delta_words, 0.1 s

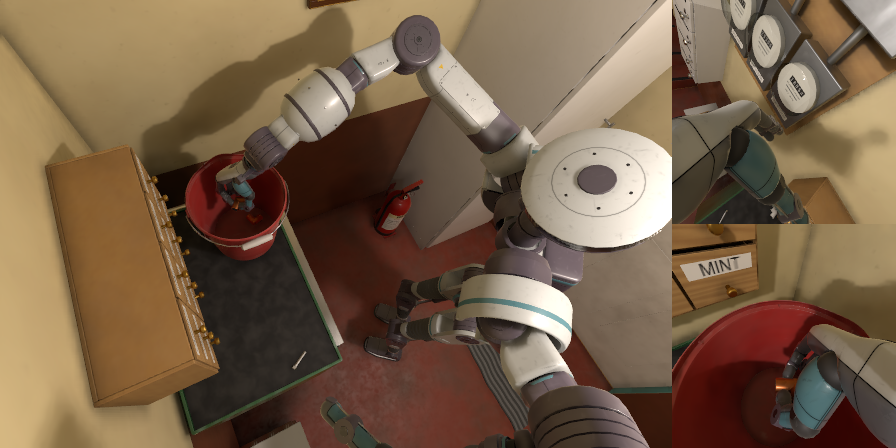R -165 1000 513, 8 92 -39, -82 28 49, 9, tips 25 35 133, 27 73 135, 9 56 78. L 48 464 -79, -80 50 34, 11 -44 89, 119, tips 21 14 152, 30 -130 154, 6 -130 154. Camera 1202, 12 90 42, 99 -13 0

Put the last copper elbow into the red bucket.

R left 1 down 48 away 1 tipaway 1 cw 1 tipright 5 close 4t499502498i501495498m500500500 L right 0
